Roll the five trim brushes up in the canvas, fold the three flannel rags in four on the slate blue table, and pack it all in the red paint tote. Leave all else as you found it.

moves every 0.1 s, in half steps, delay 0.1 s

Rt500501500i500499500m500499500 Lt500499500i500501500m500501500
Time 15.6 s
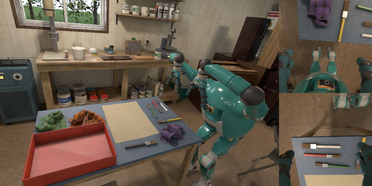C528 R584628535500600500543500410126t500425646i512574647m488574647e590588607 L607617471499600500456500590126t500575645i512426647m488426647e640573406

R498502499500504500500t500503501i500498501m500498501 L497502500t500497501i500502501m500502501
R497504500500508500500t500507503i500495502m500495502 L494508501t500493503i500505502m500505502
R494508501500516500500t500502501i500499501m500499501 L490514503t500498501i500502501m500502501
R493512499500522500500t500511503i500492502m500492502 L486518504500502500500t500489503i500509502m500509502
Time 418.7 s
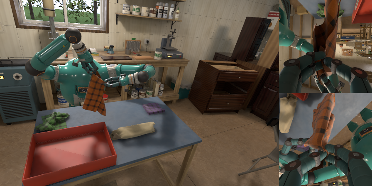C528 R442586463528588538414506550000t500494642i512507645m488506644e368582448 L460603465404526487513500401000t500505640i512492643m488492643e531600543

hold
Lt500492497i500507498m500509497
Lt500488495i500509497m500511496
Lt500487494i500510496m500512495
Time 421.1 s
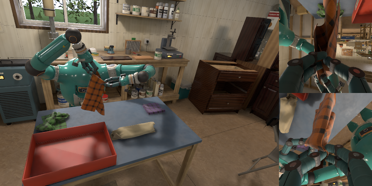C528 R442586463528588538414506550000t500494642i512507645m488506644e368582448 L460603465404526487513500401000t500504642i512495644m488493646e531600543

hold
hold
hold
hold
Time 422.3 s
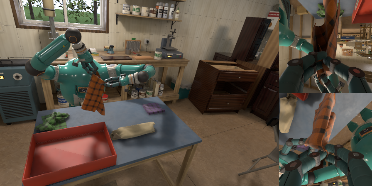C528 R442586463528588538414506550000t500493643i512507646m488507645e368582448 L460603465404526487513500401000t500504642i512495644m488493646e531600543

hold
hold
hold
L503502500
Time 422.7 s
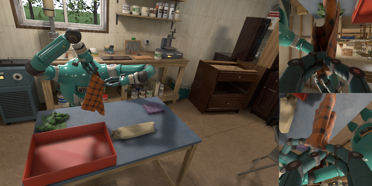C528 R442586463528588538414506550000t500493644i512507646m488507646e368582448 L460603465404526487513500401000t500504642i512495644m488493646e531600543

L506504499
L509506502
L512508501
L512508501
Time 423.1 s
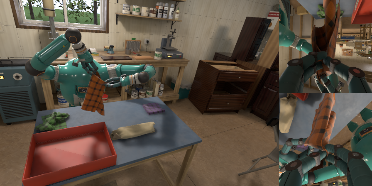C528 R442586463528588538414506550000t500493644i512507646m488507646e368582448 L461603465404526487513500401000t500504642i512495644m488493646e531600544

L512508501
L512508501
Rt500504498i500495498 L512508501
L512506501
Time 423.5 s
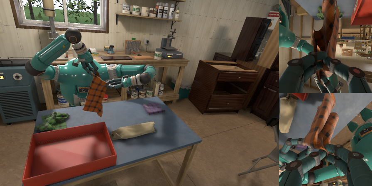C528 R442586463528588538414506550000t500493644i512507646m488507646e368582448 L463605465404526487513500401000t500504642i512495644m488493646e531601545

L512506501
L510506500
L507504501
hold
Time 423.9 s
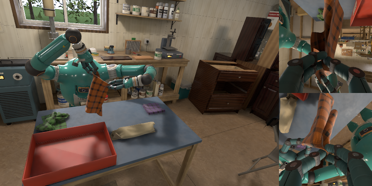C528 R442586463528588538414506550000t500493644i512507646m488506645e368582448 L466606465404526487513500401000t500504642i512495644m488493646e532602545

hold
hold
hold
hold
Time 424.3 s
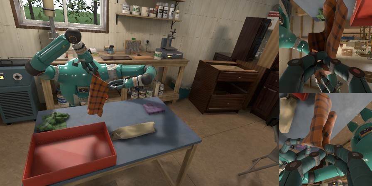C528 R442586463528588538414506550000t500493644i512507646m488506645e368582448 L466606465404526487513500401000t500504642i512495644m488493646e532602545

hold
hold
hold
hold
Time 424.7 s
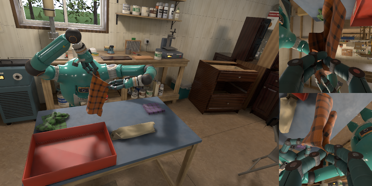C528 R442586463528588538414506550000t500493644i512507646m488506645e368582448 L466606465404526487513500401000t500504642i512495644m488493646e532602545

hold
hold
hold
hold
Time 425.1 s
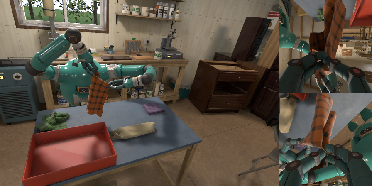C528 R442586463528588538414506550000t500493644i512507646m488506645e368582448 L466606465404526487513500401000t500504642i512495644m488493646e532602545

hold
hold
hold
hold
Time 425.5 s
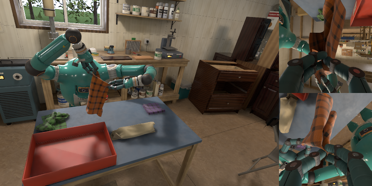C528 R442586463528588538414506550000t500493644i512507646m488506645e368582448 L466606465404526487513500401000t500504642i512495644m488493646e532602545

hold
hold
hold
Rt500510496i500492497m500492497
Rt500517491i500486494m500487494
